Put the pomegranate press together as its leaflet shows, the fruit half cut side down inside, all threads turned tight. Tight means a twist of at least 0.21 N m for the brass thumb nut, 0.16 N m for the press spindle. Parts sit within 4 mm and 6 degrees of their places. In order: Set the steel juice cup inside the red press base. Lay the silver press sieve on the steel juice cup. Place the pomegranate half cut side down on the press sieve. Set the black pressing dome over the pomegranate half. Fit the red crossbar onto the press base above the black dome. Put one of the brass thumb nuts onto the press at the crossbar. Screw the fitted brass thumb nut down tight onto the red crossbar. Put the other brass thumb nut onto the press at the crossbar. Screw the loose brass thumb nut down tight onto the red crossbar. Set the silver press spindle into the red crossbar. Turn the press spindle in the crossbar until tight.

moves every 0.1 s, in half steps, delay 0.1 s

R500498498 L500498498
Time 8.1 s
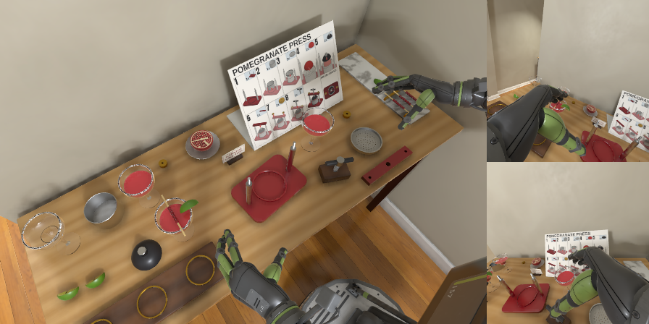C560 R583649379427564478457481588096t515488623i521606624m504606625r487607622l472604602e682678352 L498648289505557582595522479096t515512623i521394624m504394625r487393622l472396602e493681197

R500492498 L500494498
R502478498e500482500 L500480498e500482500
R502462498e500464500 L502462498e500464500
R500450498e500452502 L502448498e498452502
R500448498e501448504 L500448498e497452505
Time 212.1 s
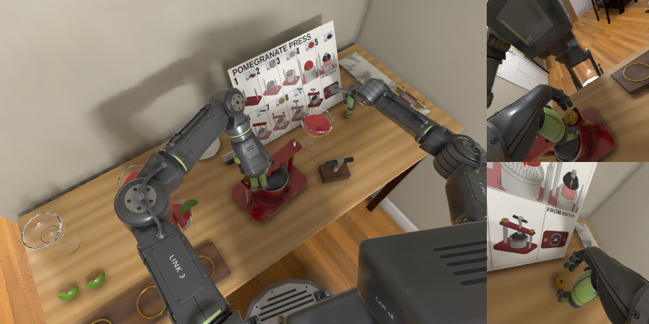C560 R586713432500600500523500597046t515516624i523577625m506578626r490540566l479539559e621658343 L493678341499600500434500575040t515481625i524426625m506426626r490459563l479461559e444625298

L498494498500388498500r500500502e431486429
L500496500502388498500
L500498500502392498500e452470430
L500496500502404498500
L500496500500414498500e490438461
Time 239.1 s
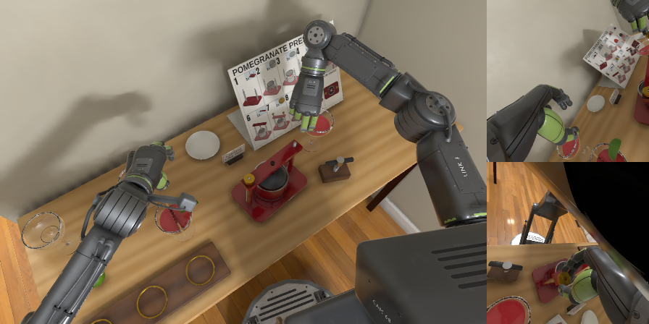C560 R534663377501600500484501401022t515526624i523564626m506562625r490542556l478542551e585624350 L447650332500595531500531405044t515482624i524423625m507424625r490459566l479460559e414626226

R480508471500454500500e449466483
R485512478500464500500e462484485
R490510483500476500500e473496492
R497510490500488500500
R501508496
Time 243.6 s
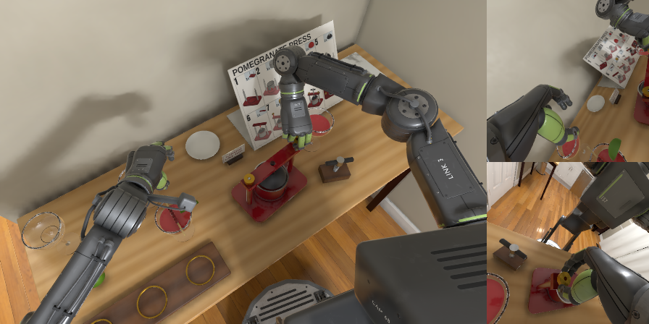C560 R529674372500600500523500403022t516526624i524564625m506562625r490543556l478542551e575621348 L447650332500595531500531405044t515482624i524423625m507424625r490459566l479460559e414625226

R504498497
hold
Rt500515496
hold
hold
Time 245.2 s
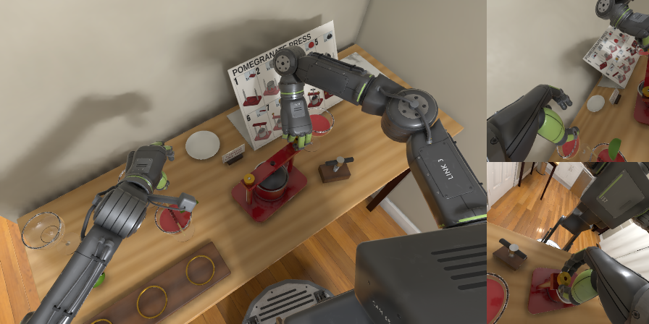C560 R529674372500600500523500403022t515526624i524564625m506562625r490543556l478542551e575621348 L447650332500595531500531405044t515482624i524423625m507424625r490459566l479460559e414625226

R502496500
R504498499
R504500499
R504502499
R504504497t502515496
hold
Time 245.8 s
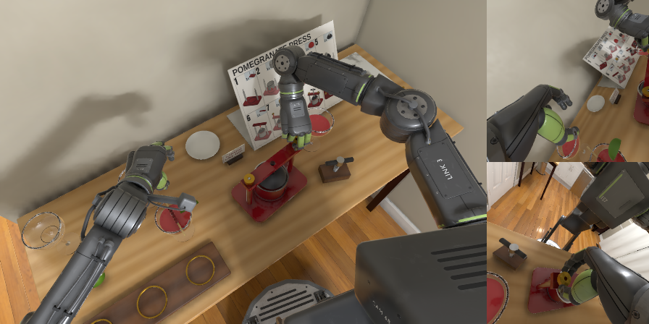C560 R529674372500600500523500403022t515526624i524564625m506562625r490543556l478542551e575621348 L447650332500595531500531405044t515482624i524423625m507424625r490459566l479460559e414625226

R504502499
R506500501
R506498499
hold
R508496497
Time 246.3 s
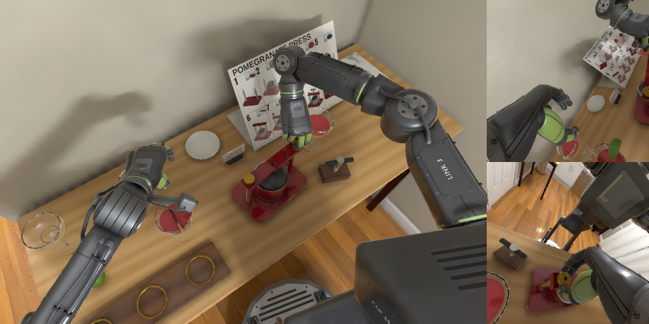C560 R529674372500600500523500403022t515526624i524564625m506562625r490543556l478542551e575621348 L447650332500595531500531405044t515482624i524423625m507424625r490459566l479460559e414625226

R507496495
R505500495
R502502498
R502502498
R502502498
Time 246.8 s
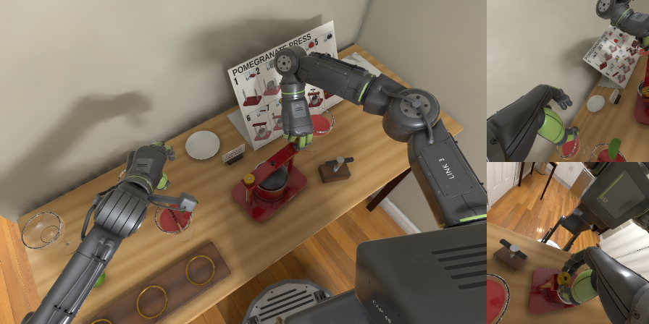C560 R530674372500600500523500403022t515526624i524564625m506562625r490543556l478542551e576621348 L447650332500595531500531405044t515482624i524423625m507424625r490459566l479460559e414625226

R500502498
hold
R499498496
R499500494
R497498494
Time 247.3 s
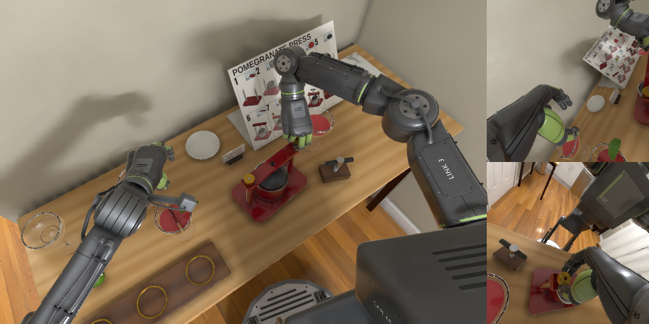C560 R529674371500600500523500403022t515526624i524564625m506562625r490543556l478542551e575621348 L447650332500595531500531405044t515482624i524423625m507424625r490459566l479460559e414625226

hold
hold
R504496501
R504494501
R502496500
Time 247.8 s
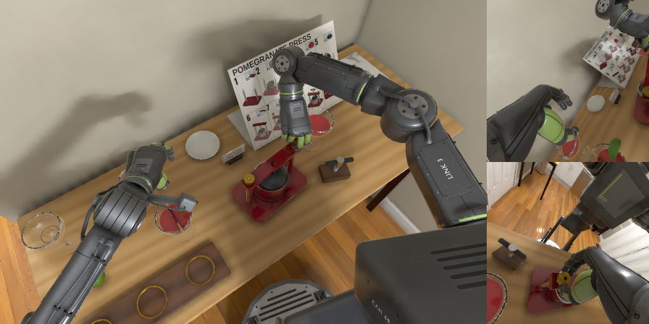C560 R529674372500600500523500403022t515526624i524564625m506562625r490543556l478542551e575621348 L447650332500595531500531405044t515482624i524423625m507424625r490459566l479460559e414625226

R502500498
R504502497
R504502499
R504502499
R504504497
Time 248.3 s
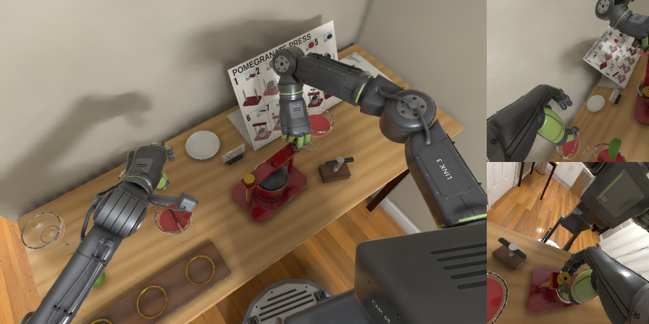C560 R529675372500600500523500403022t515526624i524564625m506562625r490543556l478542551e575621348 L447650332500595531500531405044t515482624i524423625m507424625r490459566l479460559e414625226

R504504497
R504502497
R504502497
R504502497
R502502498
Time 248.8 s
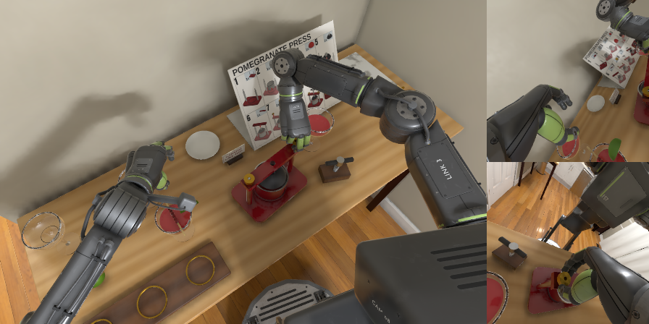C560 R529676372500600500523500403022t515526624i524564625m506562625r490543556l478542551e575622348 L447650332500595531500531405044t515482624i524423625m507424625r490459566l479460559e414625226

R502502498
R504502497
R504502497498500502500
R504502497
R504504497
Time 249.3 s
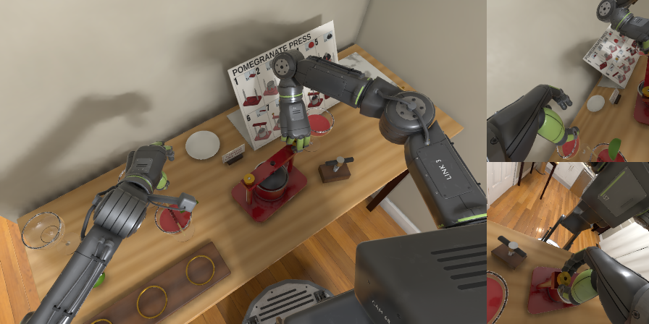C560 R529677371499600500523500403022t515526624i524564625m506562625r490543556l478542551e575623348 L447650332500595531500531405044t515482624i524423625m507424625r490459566l479460559e414625226

hold
R502506498
R502504498500498498500
hold
hold
R504502497
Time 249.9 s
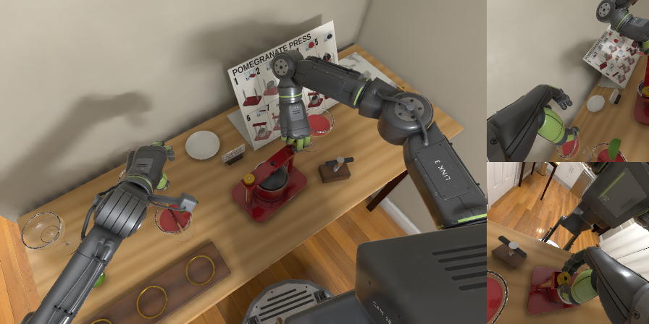C560 R529677371500600499524499403022t515526624i524564625m506562625r490543556l478542551e574623348 L447650332500595531500531405044t515482624i524423625m507424625r490459566l479460559e414625226

R504498497
hold
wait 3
R502498500500532500500t502519495i498491498m500492497r500500501
R502498500500566500500t504532488i497484495m499485493l501500501
R502498500500592502500t505541481i497478492m499480490e585494514
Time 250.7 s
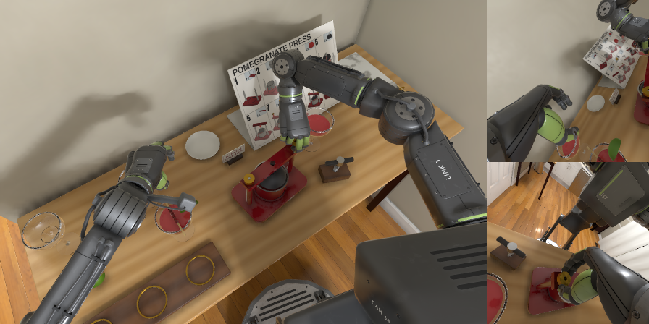C560 R528677372500600500515500401022t515526624i524564625m506562625r490543556l478542551e576623349 L446650332500595531500531405044t515482624i524423625m507424625r490459566l479460559e414625226

R502496500500608502500t505539482i497479492m499481490
R502496502500616502500t505538483m498482491r500500499e615480502
R505496503498616502500t505533487i496483494m497485494l500500499
R504494501498616502500t504526491i497486495m498488495e604468481
R502494502500614502500t503520494i497488496m500490496
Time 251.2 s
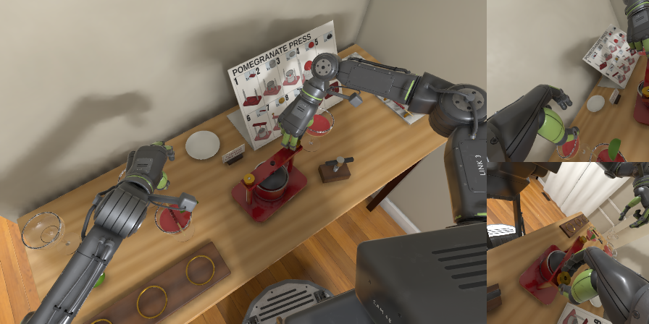C560 R528678371501600500426501433020t515527624i524564625m506562625r490543556l479542551e604620350 L447650332500595531500531405044t515482624i524423625m507424625r490459566l479460559e414625226

R502494502500602502500t503516496i498491497m500492497e555438472
R502494502500588502500t502513497i498492498m500494498
R502494500500576502500t501511497i499493498
R502494498500560502500i499493498
R502496498500546502500t501514497i499492498m500493497e462422473
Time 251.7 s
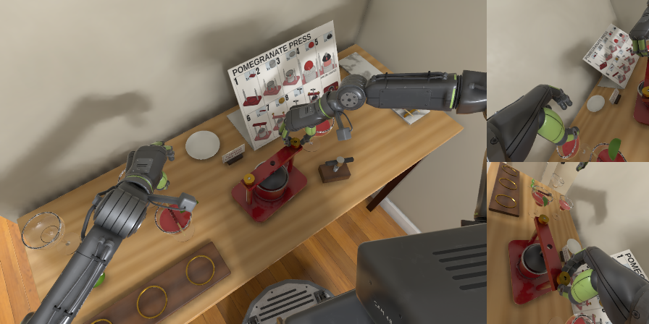C560 R528678372501600500401501516022t516526624i523564626m507562626r490543556l478542551e616603343 L447650332500595531500531405044t515482624i524423625m507424625r490459566l479460559e414625226

R502496498500538500500t502520495i498489497m500490496
R502496498498538500500t503525492i498487496m499488495e450440473
R503496495498538500500e467466482
R503498495498538500500t503521494i498489497m499490496e480484491
R503498495498546500500t503518495i498490497m500491496e488498500
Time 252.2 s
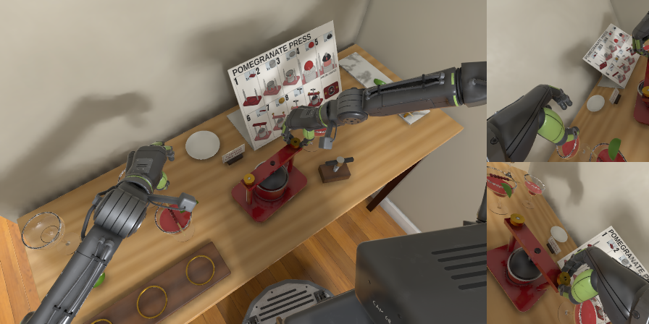C560 R528678372500600500415500553021t515527624i524564626m506562626r490543556l478542551e606586336 L447650332500595530500530405044t515482624i524423625m507424625r490459566l479460559e414625226

R503498495498552500500t503517495i498491497e497514510
R501498496498556500500t502514496i499491497m500492496e503530520
R501498496498558500500t502512497i499492498m500493497e491528520
R501500496498576500500t503513497m500492497e464520517
R501500496498598500500t503517495i498490497m500491496e445532526
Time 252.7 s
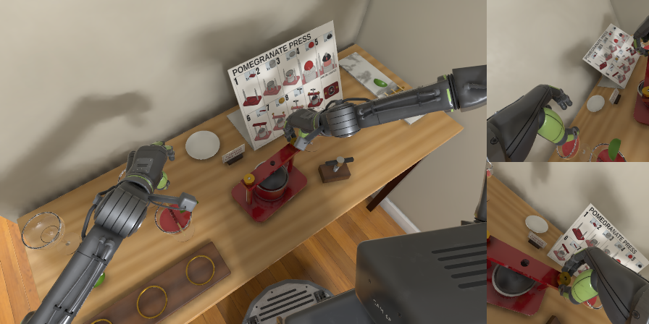C560 R528678373500600500449500586022t515527624i524564626m506563626r490543556l478542551e605589338 L447650332500595531500530405044t515482624i524423625m507424625r490459566l479460559e414626226

R501502496498610498500
R501502496498616498500
R499502496498618500500t504519495e413546516
R501502496496618501500t504522493i498489496m499490496e428568522
R501502496496606501500t506524492m499488495
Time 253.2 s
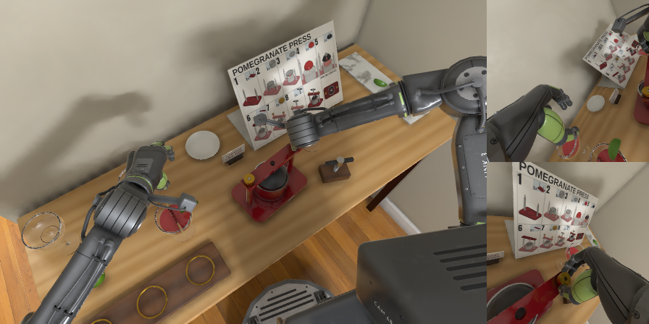C560 R529677373500600501545499590022t513526624i524563625m507563625r490543556l478542551e586596343 L447650331500595531500531405044t515482624i524423625m507424625r490459566l479460559e414625226

R501504494496590499500
R501502494496558501500t506525492i498488496m500487495
R501502496498524500500t505526491i498486495
Rt505525492
Rt505524492i498487496m499487495
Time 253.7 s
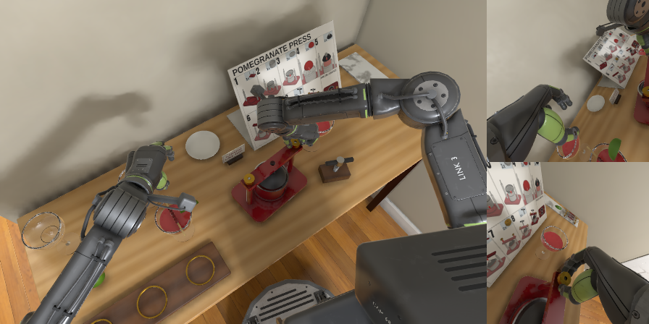C560 R529677372500600501590499544021t515527624i524564625m507563625r490543556l478542551e575605344 L447650332500595531500531405044t515482624i524423625m507424625r490459566l479460559e414625226

R502498500500500500500t505523493i498488496m499488495
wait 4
Rt502512497i499494498m500494498
Rt500501500i500500501m500499500
Rt500498500i500502500m500502500
Rt501496500i500504500m500504500
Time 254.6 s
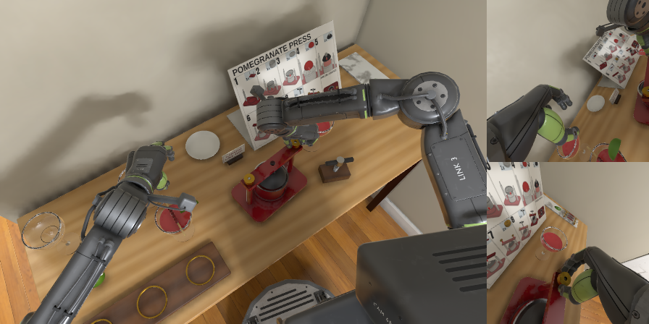C560 R529677372501600502590498544023t514526624i524564626m507563626r490543556l478542551e574605344 L447650332500595531500531405044t515482624i524423625m507424625r490459566l479460559e414625226

Rt501492499i500509499m500511499r500499502l500499501
Rt501493500m500511499r500497503l500498505
Rt500497500m500507499r500498506l500499504
Rt500501500m500501500r500499504l501498504
R503500495498490500500t500502500r500500503l501499504
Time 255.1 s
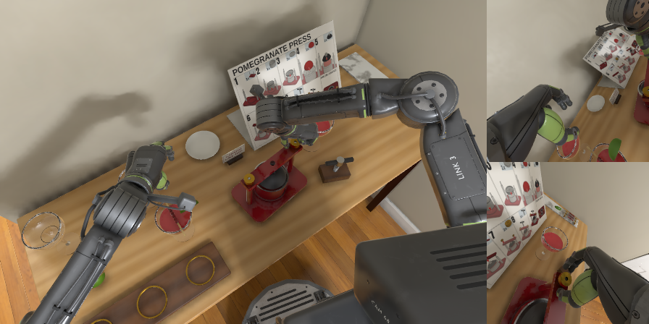C560 R529677373500600502590499544041t515518624i524573625m507575625r490540559l478540554e575605344 L447650332500595531500531405044t515482624i524423625m507424625r490459566l479460559e414625226

R501500496496472501500r500500502l501499504
R502496498498442500500r500500502
R502492500500410500500r500500502e559474502
R504490499502390502500r500500502l500500501e579472501
R504492499502386502500r500500502e591484501
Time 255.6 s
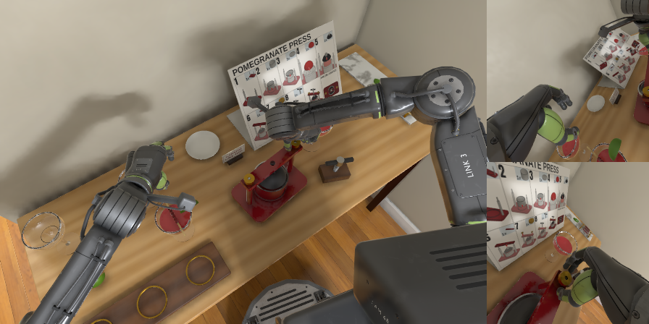C560 R529677372501600499564500577039t515520624i524574625m507574625r490540564l479539559e582602344 L446650332500595531500531405044t515482624i524423625m507424625r490459566l479460559e414625226

R502494498502386500500e599500502
R502496498502386500500r500500501e603510500
R502496500502390502500
R502496502500402502500e578514491
R502496502500410502500
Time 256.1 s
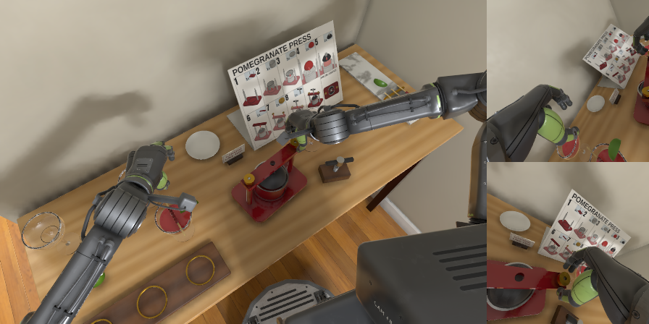C560 R528676372501600500464500593039t515520624i524574625m507574625r490540566l478539560e609601344 L447650332500595531500531405044t515482624i524423625m507424625r490459566l479460559e414625226

R500494500502422502500e542512494
R502494502502432502500
R502496502502436502500
R502498502502436502500e522564513
R502498502502434500500
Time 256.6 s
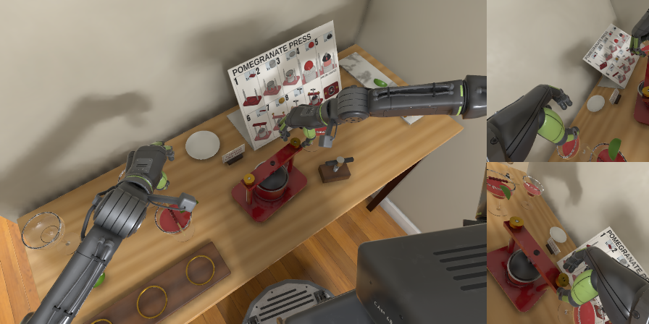C560 R528676372500600500411500546039t515520624i524574625m507574625r490540566l478539560e620606343 L447650332500595531500531405044t515482624i524423625m507424625r490459566l479460559e414625226

R504500501502432500500
R502498498502428500500
R501500496502418500500
R499500496502406500500e437538523
R502500498502396500500
